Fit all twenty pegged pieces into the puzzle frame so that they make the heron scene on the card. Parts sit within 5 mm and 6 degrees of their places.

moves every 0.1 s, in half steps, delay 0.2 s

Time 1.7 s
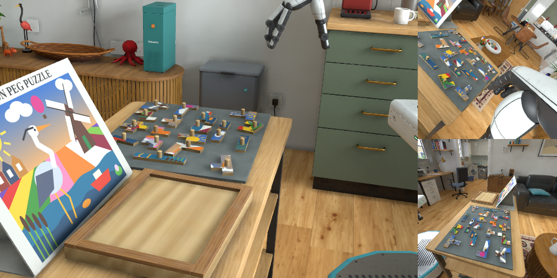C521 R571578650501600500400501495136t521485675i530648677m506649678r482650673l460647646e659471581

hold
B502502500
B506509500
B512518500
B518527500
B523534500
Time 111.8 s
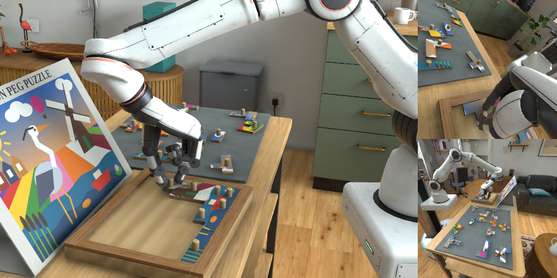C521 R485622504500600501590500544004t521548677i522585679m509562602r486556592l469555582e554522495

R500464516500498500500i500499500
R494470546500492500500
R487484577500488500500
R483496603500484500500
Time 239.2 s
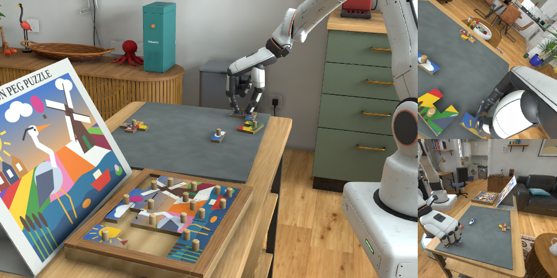C521 R531626637500600500402499521004t522549677i522585679m509562605r486557594l470555585e597514549

hold
Rt500506500i501492500
Rt500503499i501495498
Rt500505498i501493497m500500496r500500497l501501497
Ri501494497r500500496l501501496
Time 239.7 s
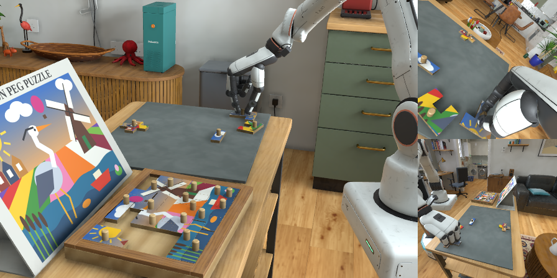C521 R531626637499600500402499521000t522551677i523581680m509562605r486557594l470555585e597514549

Rm500500495r500500496
Rm500500495r500500496l500500496
R500494498
R500486498m500500496r499501497l500501497
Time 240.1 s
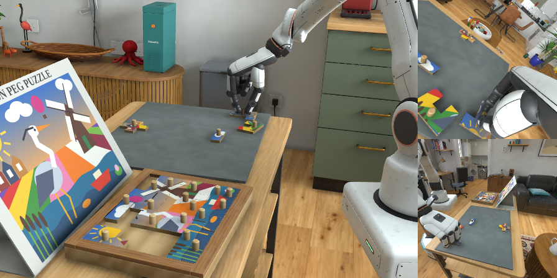C521 R531626637500600500402499521000t522551677i523580679m509562601r486557590l470556581e597514549

R500476498
R500464498r499502498
R500464500
R500476498
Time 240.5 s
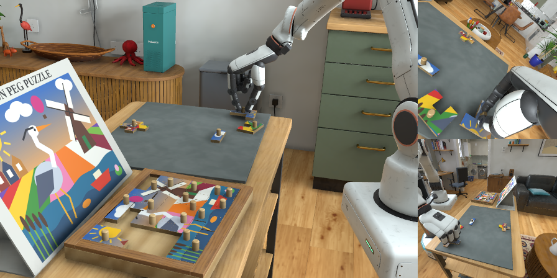C521 R531624636499600500402499521000t521551677i523580678m509563596r486558586l470557578e597513548

R500492498
R500496498
hold
hold
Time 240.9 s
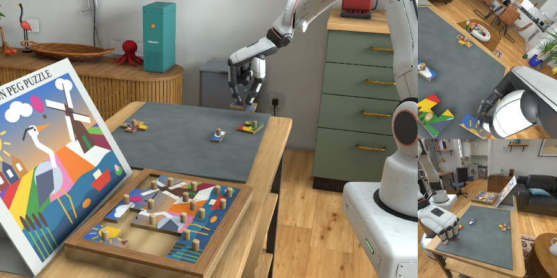C521 R531619637499600500402499521000t521551677i523580678m509563596r486559585l469557577e598512546

hold
R493492484500504500500
R485486466500506500500
R474486443500510500500
R465492427500514498500
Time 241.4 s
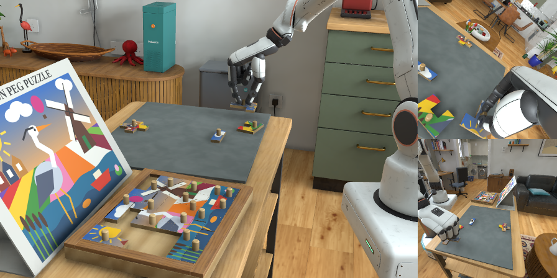C521 R530618636499600500403499522000t521551677i523580678m509563596r486559585l469557577e598511545

R457494410500516498500
R452496397500518500500
R450498386500520500500
R451498390500522500500
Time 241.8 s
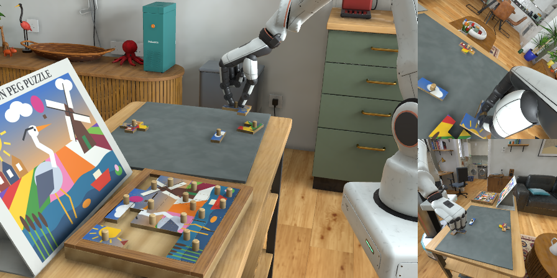C521 R523616621500600500405500532000t521551677i523580678m509563596r486559585l469557577e599506533

R454498397500520502500t502505499i501496499
R458498406500518502500
R463498418498516500500
R467498427498514500500
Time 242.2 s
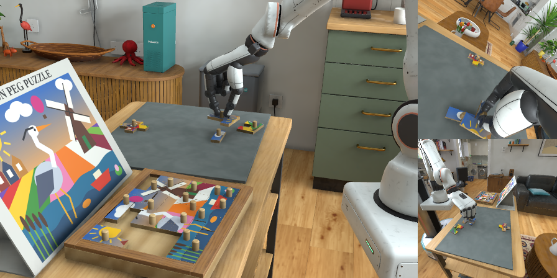C521 R513616600500600501411500545000t521551677i523580678m509563596r486559585l469557577e602501517

R471500436498514500500
R473498439498514502500
R474498441498512502500
R475498439498512500500
